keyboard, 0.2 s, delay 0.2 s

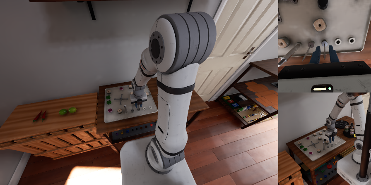R -4 596 399, 0 100 -1, 98 0 22, 24. Base. Camera 1527, 0 74 67, 100 0 0

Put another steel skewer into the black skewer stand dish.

-
